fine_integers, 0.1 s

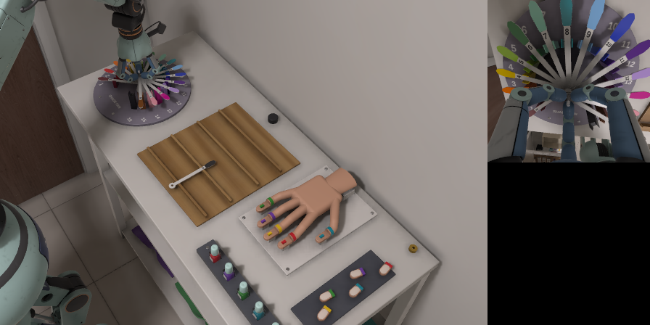R 481 303 855, 2 3 -100, -37 -93 -4, 10, tips 0 -12 133, 10 6 133, -12 7 133. Base. Camera 78 -766 1829, 37 52 -77, 82 -57 0
48130,30258,85484,-30465,5917,-236,968,0,-1248,13261,1049,617,13273,-1222,655,13282,0,0,0

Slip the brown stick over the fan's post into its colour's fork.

48130,30258,85534,-30463,5922,-239,575,0,-1148,13211,899,567,13223,-1072,555,13182,-8,-17,0
